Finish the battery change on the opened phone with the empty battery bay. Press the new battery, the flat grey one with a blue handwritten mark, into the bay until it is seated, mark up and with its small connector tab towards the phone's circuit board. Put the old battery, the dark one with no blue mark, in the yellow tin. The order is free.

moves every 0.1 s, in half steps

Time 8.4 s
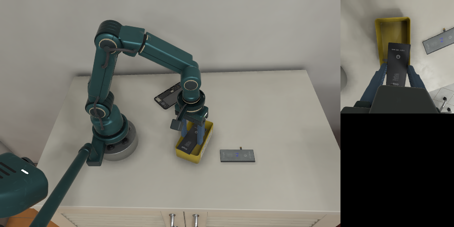C551 R505664359499600499585500447044

R519536562502470499500
R512530539502482499500
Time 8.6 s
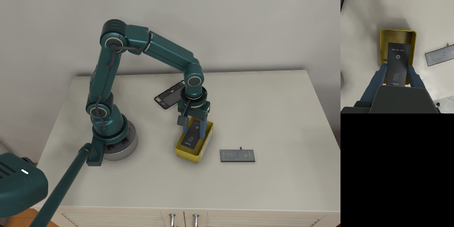C551 R506667364500600500589500454044

hold
hold
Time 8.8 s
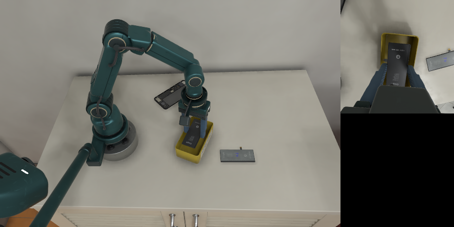C551 R506668365500600500590500456044

hold
hold
R500518500
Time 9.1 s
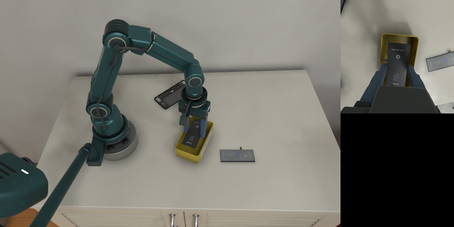C551 R506669365500600500590500456044

R500536500
R500552500498502499500
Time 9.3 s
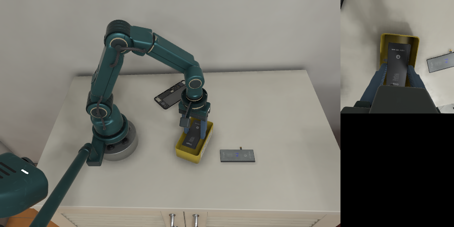C551 R507670365500600500590500456044

R500554500
R500544500
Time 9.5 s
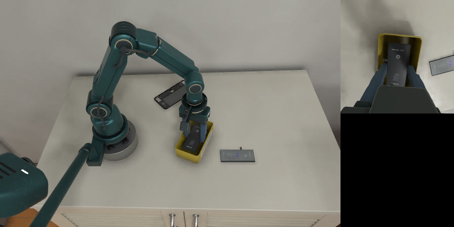C551 R507676365500600500590500456044

R500530500500500500500
hold
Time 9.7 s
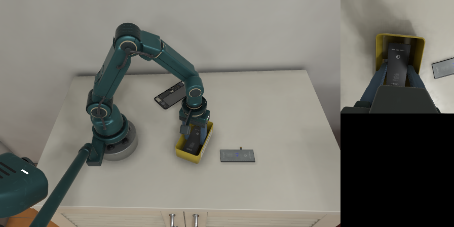C551 R507679365500600500590500456044

R500506500500500500510
R500502500500500500504
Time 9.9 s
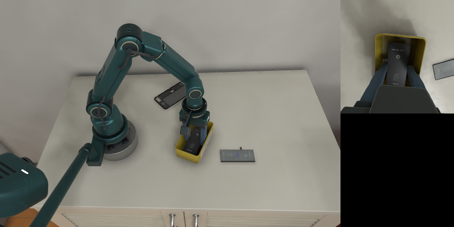C551 R507680365500600500590500456053

hold
hold
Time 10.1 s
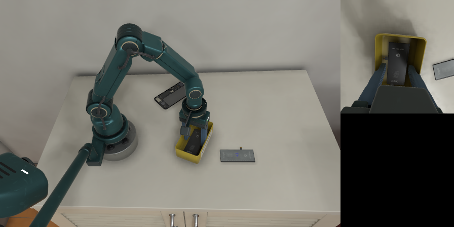C551 R507680365500600500590500456048

hold
hold
R501478498
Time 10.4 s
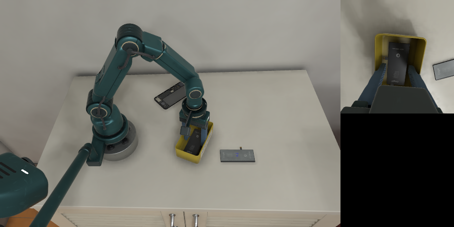C551 R507680365500600500590500456048

R500454500
R500428500
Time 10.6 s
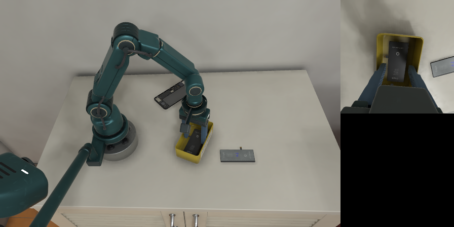C551 R507677365500600500590500456048

R505420497500504500500
R531432486500522500500
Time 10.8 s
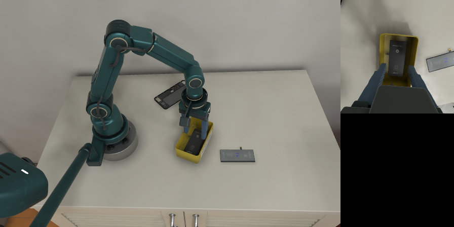C551 R507668365500600500589500454048

R562456474500546500500
R590484462500572500500
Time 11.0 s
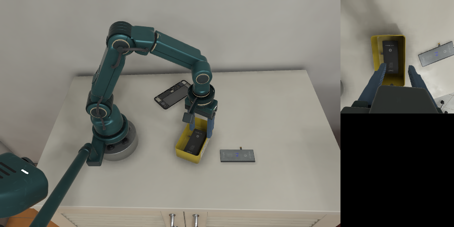C551 R513665363500600500581500442048

R605502456500588500513
R605518456500592500500
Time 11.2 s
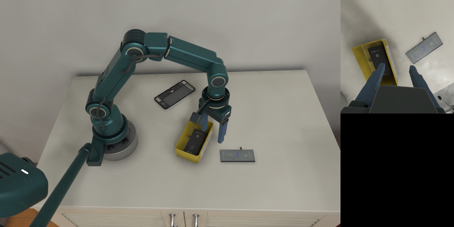C551 R522665359499600500563500423061

R600530458500592500500
R588550463501592498500
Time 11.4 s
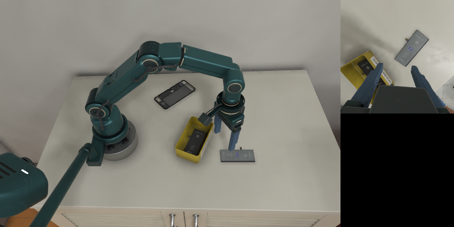C551 R530668355499600500541501409061

R576572468499592498500
R552578478499578498500
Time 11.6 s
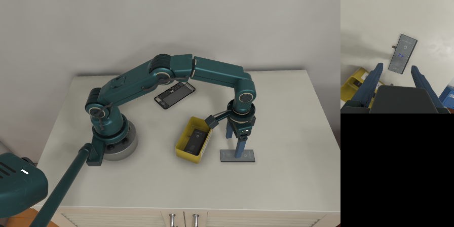C551 R536674353499600500515500401061

R531572486499558498500
R514548494501534498500
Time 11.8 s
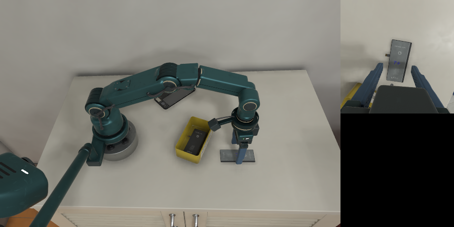C551 R538680352500600500499500400061

R507526498
R504510501500506500500
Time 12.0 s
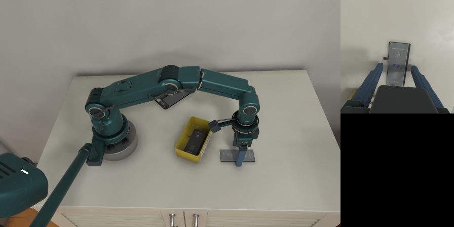C551 R539682352500600500495500400061

R502502501
hold
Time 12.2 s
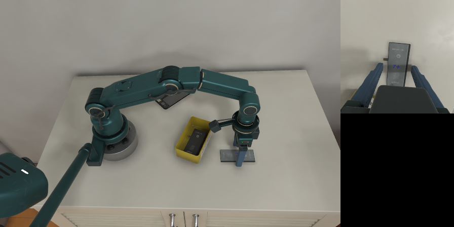C551 R539682352500600500494500400061

hold
R500506500
R498512499
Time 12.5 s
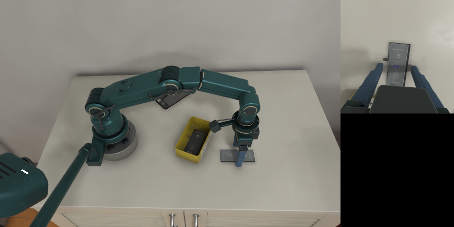C551 R539682352500600500494500400061

R498512499500498500500
hold
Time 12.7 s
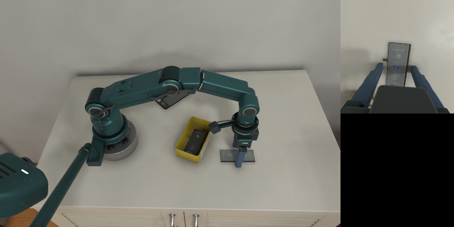C551 R539683352500600500495500400061

hold
hold
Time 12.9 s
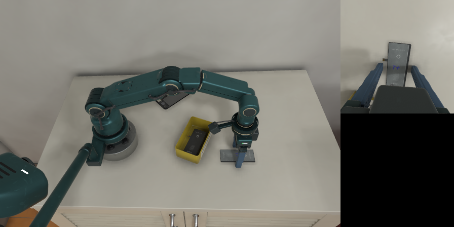C551 R539683352500600500495500400061

R500500500500500500478
hold
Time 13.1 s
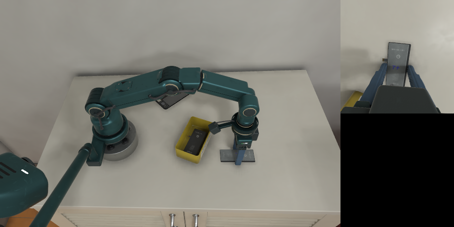C551 R539683352500600500495500400044

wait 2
R500496500500500500494
R499476502500498500500
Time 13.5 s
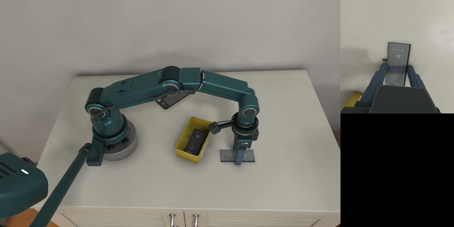C551 R539683352500600500495500400044

R499452504500494500500
R491422518500486500500
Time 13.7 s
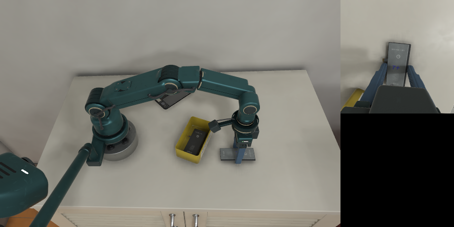C551 R539681352500600500495500400044

R477406535500478500500
R462424560500476500500
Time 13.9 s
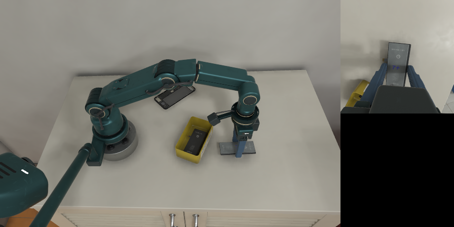C551 R537672354500600500502500400044

R448458578500476500500
R434484595500474500500
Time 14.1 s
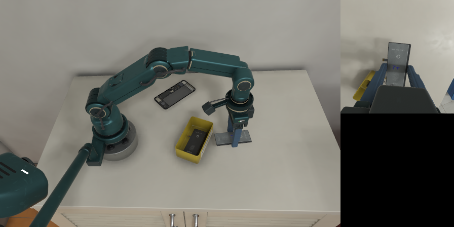C551 R534667360500600500509500400044

R427496608502474501500
R422500615501472502500
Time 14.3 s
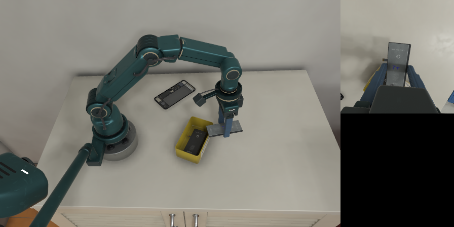C551 R528667369501600499517499401044

R422502617501472502500
R422502617501472502500
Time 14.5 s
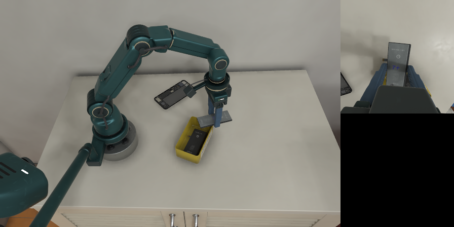C551 R523667377501600500523499403044

R422500617502472501500
R419500618502472501500
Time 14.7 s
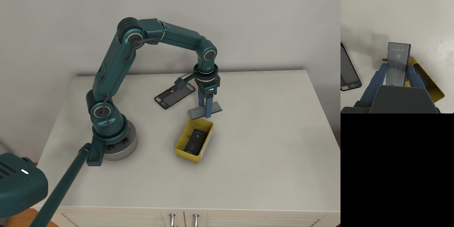C551 R516667386500600499531499405044

R421500619502472501500
R421502619501472502500
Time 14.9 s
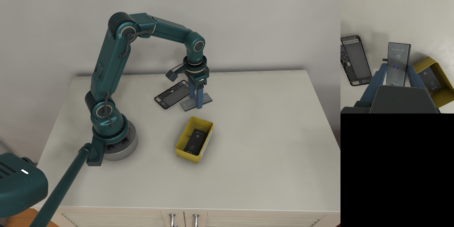C551 R510667396501600500539499408044

R421502619501472502500
R429522606501472502500
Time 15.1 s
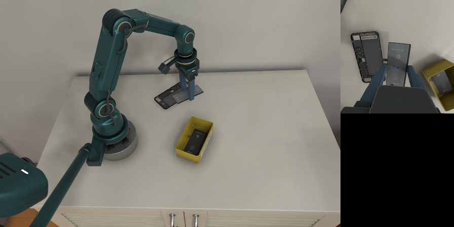C551 R501667409500600499548499412044

R443554587502472501500
R462576560501476502500
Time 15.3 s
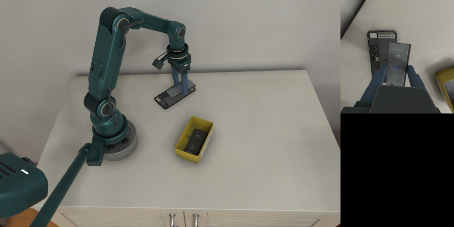C551 R497669415500600500553499415044

R478576533502484501500
R492556514500490500500
